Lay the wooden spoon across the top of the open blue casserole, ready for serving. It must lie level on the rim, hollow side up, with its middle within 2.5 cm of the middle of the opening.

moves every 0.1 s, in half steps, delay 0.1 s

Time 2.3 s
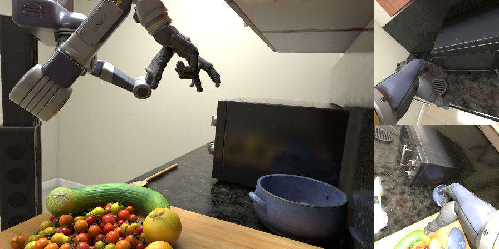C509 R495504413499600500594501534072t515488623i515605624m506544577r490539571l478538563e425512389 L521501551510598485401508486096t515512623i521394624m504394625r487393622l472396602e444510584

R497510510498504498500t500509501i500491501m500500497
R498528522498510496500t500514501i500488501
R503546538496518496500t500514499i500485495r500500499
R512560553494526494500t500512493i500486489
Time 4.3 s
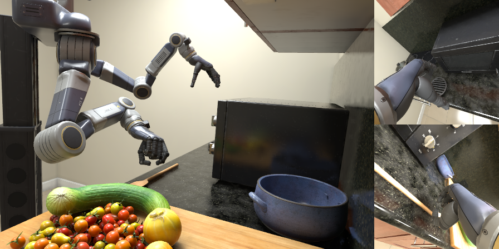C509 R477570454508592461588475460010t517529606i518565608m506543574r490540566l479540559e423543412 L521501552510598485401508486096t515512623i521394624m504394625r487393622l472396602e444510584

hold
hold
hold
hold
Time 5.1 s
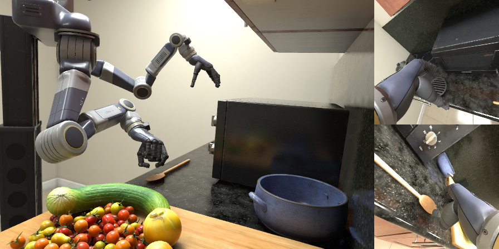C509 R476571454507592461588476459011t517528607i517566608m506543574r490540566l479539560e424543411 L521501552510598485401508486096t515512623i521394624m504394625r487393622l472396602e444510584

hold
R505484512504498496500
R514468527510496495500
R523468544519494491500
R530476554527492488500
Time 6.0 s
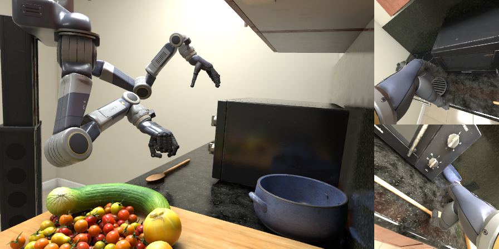C509 R486567469519597484588476459011t517528607i517566608m506543574r490540566l479539560e425548419 L521501552510598485401508486096t515512623i521394624m504394625r487393622l472396602e444510584

R505516510
hold
R498498502502500500500
hold
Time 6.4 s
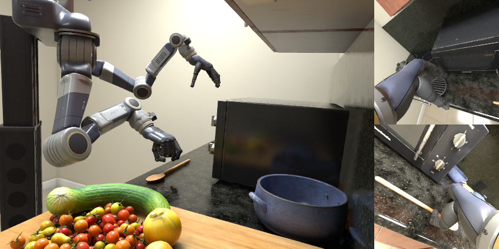C509 R489571473522597489588475459011t517528607i517566608m506543574r490540566l479539560e425548418 L521501552510598485401508486096t515512623i521394624m504394625r487393622l472396602e444510584

hold
R500514498e509492491
R502528498e519484481
R502532498e515486485
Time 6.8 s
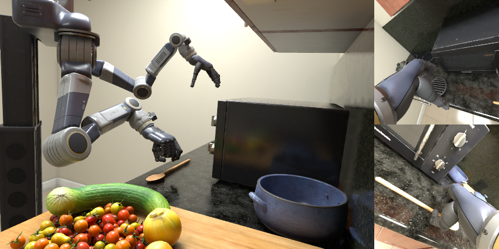C509 R489572473522597490588476459011t517528607i517566608m506543574r490540566l479539560e425547418 L521501552510598485401508486096t515512623i521394624m504394625r487393622l472396602e444510584

R502530498
R502524498
R500516498
hold
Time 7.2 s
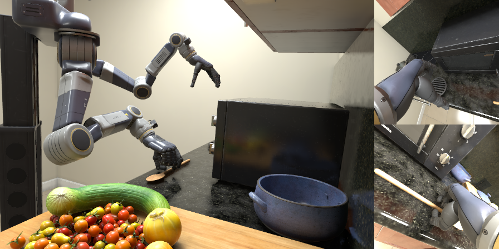C509 R490579472522597490588476459011t517528607i517566608m506543574r490540566l479539560e427545415 L521501552510598485401508486096t515512623i521394624m504394625r487393622l472396602e444510584

hold
hold
Rt500504500i500496500
Rt500505500i500495500
Ri501495500
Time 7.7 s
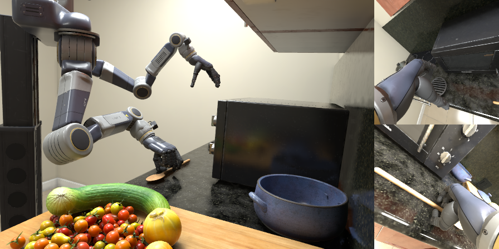C509 R490580472522597490588476459010t517529607i517565608m506543574r490540566l479539560e427545415 L521501552510598485401508486096t515512623i521394624m504394625r487393622l472396602e444510584

Ri501495500
Ri501495500
Rt500502500i500495500
Rt500503500i500495500
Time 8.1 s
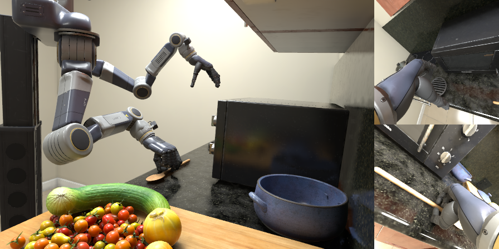C509 R490580472522597490588476459003t517533607i519558608m506543574r490540566l479539560e427545415 L521501552510598485401508486096t515512623i521394624m504394625r487393622l472396602e444510584

Rt500502500i500499500
Rt501500498i501498498r500500499
Rt501503497i501495496m500500497r500500497l500500498
Rt501505497i501494496l501500497
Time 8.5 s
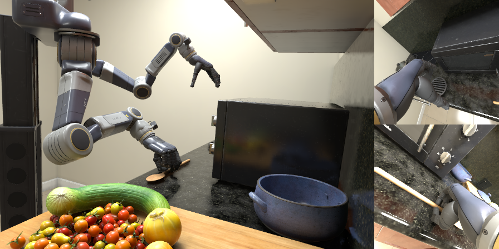C509 R490580472522597490588476459001t517534607i519557608m506543574r490540566l479539560e427545415 L521501552510598485401508486096t515512623i521394624m504394625r487393622l472396602e444510584

R498490500m500500497r500500497
R498480502t500506497i501494497m500500497r500500497l501501497
R498470502m500500497r500500497
R498462502m500500497r500500497l500500498
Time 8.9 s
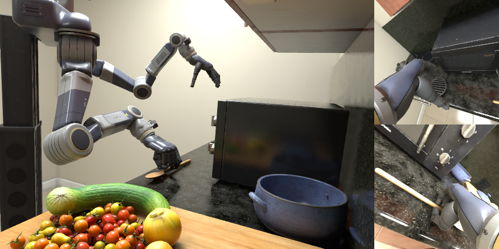C509 R490577472522597490588476459000t518534606i519556608m507544569r490540562l479540556e427545415 L521501552510598485401508486096t515512623i521394624m504394625r487393622l472396602e444510584

R498462500m500500497r500500497l500500498
R496466500
R496478500m500500497r500501498l500501498
hold
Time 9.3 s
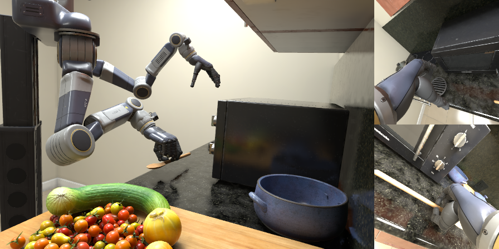C509 R490570472522597490588476459000t517534606i519556608m507544566r490540559l479540553e428546417 L521501552510598485401508486096t515512623i521394624m504394625r487393622l472396602e444510584

hold
Rm500501498r500501498l500501499
R500496500500498500500
R505480490500496500500
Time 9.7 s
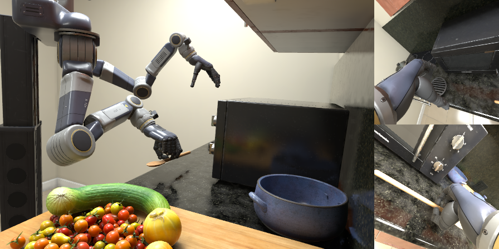C509 R490569472522597490588476460001t517534606i519556608m507544563r490542556l478542551e428546417 L521501552510598485401508486096t515512623i521394624m504394625r487393622l472396602e444510584

R508460478500494498500r499502499
R511440465500492498500
R513426455500490498500
R512418447500488498500
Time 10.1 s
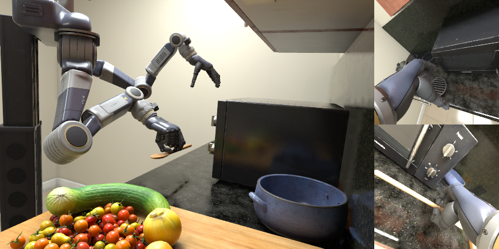C509 R493559466523597491590476464001t517534606i519556608m507545563r490543556l478542551e427544413 L521501552510598485401508486096t515512623i521394624m504394625r487393622l472396602e444510584

R508416440500488498500
R509416436500486498500
R509418432500484498500
R509424430502484498500
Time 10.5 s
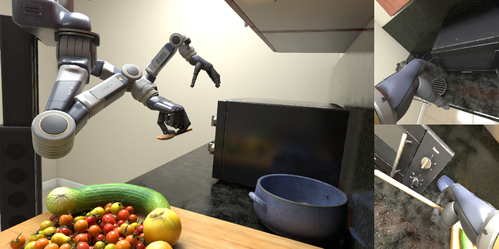C509 R495541453525597494593475474001t517534606i519556608m507545563r490543556l478542551e423537405 L521501552510598485401508486096t515512623i521394624m504394625r487393622l472396602e444510584

R511428427502484498500
R516432423500482498500e471488490
R520438419500482498500e489516511
R526450416502482498500e511524519
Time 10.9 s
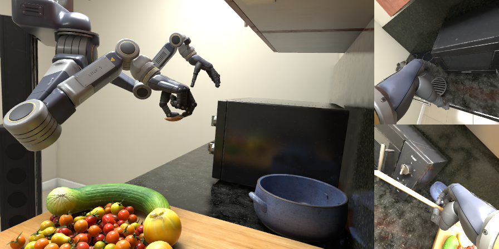C509 R500524433526596499596474487001t517534606i519556608m507545563r490543556l478542551e414532400 L521501551510598485401508486096t515512623i521394624m504394625r487393622l472396602e444510584

R536460412502480498500e529520518
R546474415502480498500e543518519
R556490418500482496500e553516520
R565508427500486496500e559512520
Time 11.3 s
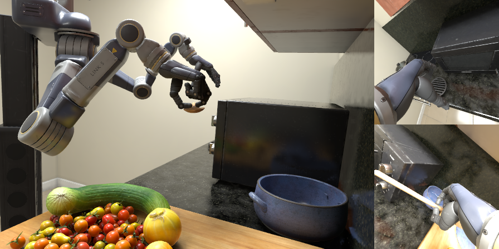C509 R509518417527596504596473499001t517534606i519556608m507545563r490543556l478542551e420535403 L521501551510598485401508486096t515512623i521394624m504394625r487393622l472396602e444510584

R573520435500488498500e549498510
R578530445500490498500
R580536454500492498500
R583542460498494498500
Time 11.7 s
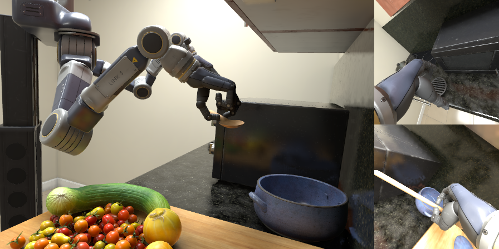C509 R526524403527596509596472508001t517534606i519556608m507545563r490543556l478542551e430535405 L521501551510598485401508486096t515512623i521394624m504394625r487393622l472396602e444510584

R585544466498496498500
R584548472500496498500
R584550478
R584552482
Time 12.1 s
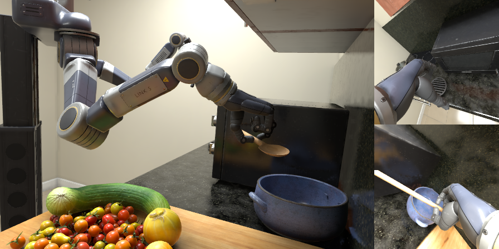C509 R545535395527596511595472512001t517534606i519556608m507545563r490543556l478542551e440531405 L521501551510598485401508486096t515512623i521394624m504394625r487393622l472396602e444510584

R583552484498500498500
R575552487
R565548493
R546538495
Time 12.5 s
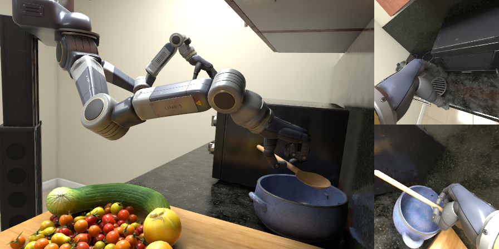C509 R564548392527595512595471512001t517534606i519556608m507545563r490543556l478542551e456523409 L521501551510598485401508486096t515512623i521394624m504394625r487393622l472396602e444510584

R530528498
R512514499
hold
R496496500
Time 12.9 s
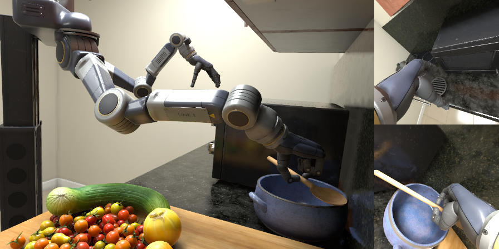C509 R569553391528595511595471512001t517534606i519556608m507545563r490543556l478542551e460521410 L521501552510598485401508486096t515512623i521394624m504394625r487393622l472396602e444510584

R496498502
R498500502
R498512500
R498524500
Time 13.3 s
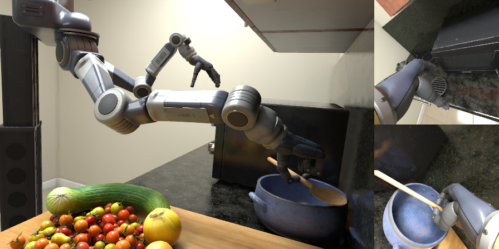C509 R569554391528595510595471512001t517534606i519556608m507545563r490543556l478542551e460521411 L521501552510598485401508486096t515512623i521394624m504394625r487393622l472396602e444510584

R498526500
R498516502
R496506502
hold
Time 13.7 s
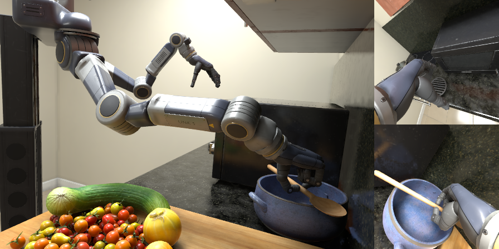C509 R569558391528595510595471512001t517534606i519556608m507545563r490543556l478542551e460522412 L521501551510598485401508486096t515512623i521394624m504394625r487393622l472396602e444510584

hold
hold
Rt500504498i501495498
R496498502t500501499i500498499
Rt500499500i500501500
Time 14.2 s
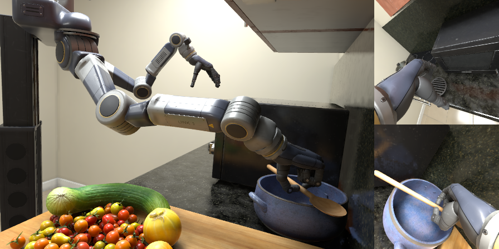C509 R569558391528595510595471512001t517535606i519556608m507545563r490543556l478542551e460522412 L521501552510598485401508486096t515512623i521394624m504394625r487393622l472396602e444510584

Rt500497501i500502500
R496496502t500496501i500504500
R496494502t500495501i499505500
R494488502t499489500i498513500m500499505r500498504l501498502e497494492
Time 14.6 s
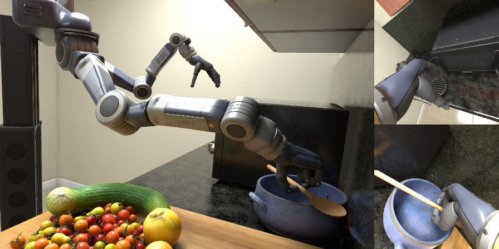C509 R569558391528595510595471512006t517531607i518559608m507545563r490543556l478542551e460522412 L521501551510598485401508486096t515512623i521394624m504394625r487393622l472396602e444510584

R490478503t498484503i497519501m500498507l501498503
R482464503t497486505i497518505m500499508r500498507l500498506
R473456506498500502500t497490505m500500506r500500504
R461446513492500503500m500501504r500500502
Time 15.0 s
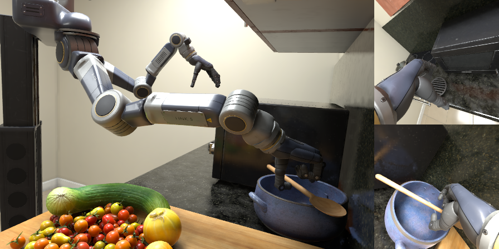C509 R567553391528596510595471512032t515515611i515580611m507543571r490541562l478539556e456523409 L521501551510598485401508486096t515512623i521394624m504394625r487393622l472396602e444510584

R448440524488500505500r500500502l501500502
R438444530485500507500t501500500r500499503
R435452533485500507500t502500500m500500501r500500502l501500502
R437460534488500505500r500500502
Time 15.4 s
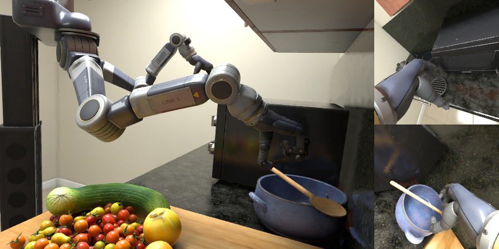C509 R557542395524597502596475514036t514511613i515582613m507544573r490540564l479539559e449526406 L521501551510598485401508486096t515512623i521394624m504394625r487393622l472396602e444510584

R444470532492500505500
R454478527494500506500
R465484519494498504500
R479490511e492498493
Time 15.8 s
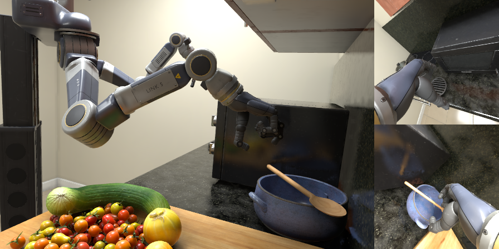C509 R545536401521598494597480515036t515511613i515582613m507544574r490540566l479539560e443530405 L521501552510598485401508486096t515512623i521394624m504394625r487393622l472396602e444510584

hold
hold
hold
hold
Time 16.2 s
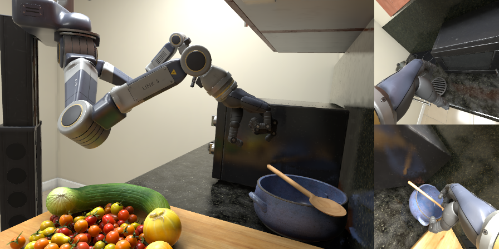C509 R543535402520598493597481516036t515511613i515582613m507544574r490540566l479539560e441530404 L521501551510598485401508486096t515512623i521394624m504394625r487393622l472396602e444510584

hold
hold
hold
hold
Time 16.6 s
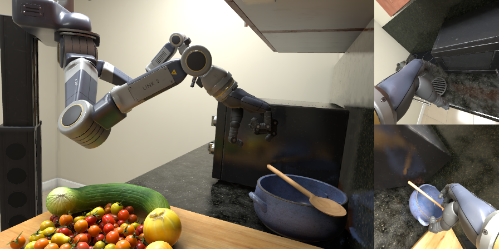C509 R543535402520598493597481517036t515511613i515582613m507544574r490540566l479539560e441530404 L521501552510598485401508486096t515512623i521394624m504394625r487393622l472396602e444510584

hold
hold
hold
hold
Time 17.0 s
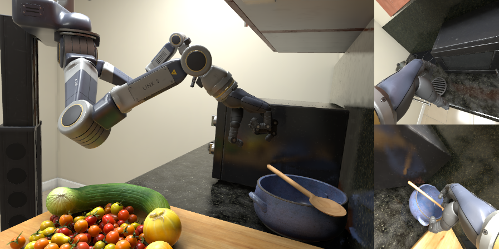C509 R543535402520598493597481517036t515511613i515582613m507544574r490540566l479539560e441530404 L521501551510598485401508486096t515512623i521394624m504394625r487393622l472396602e444510584

done
